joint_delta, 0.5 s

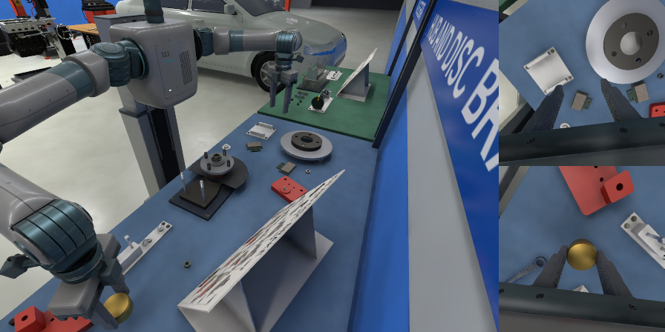R joints 69 80 -75 83 -94 84 150, 510 -678 70, 0 -1 -100, -53 85 -1, 54. L joints 89 45 -81 123 -86 97 -34, 500 200 181, 0 0 -100, 92 -38 0, 71. Torso joints 681. Base. Camera 838 -722 607, -36 70 -62, 88 48 2

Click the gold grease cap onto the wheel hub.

R557504489776510562442490 L500500500500500500500500 B500500500
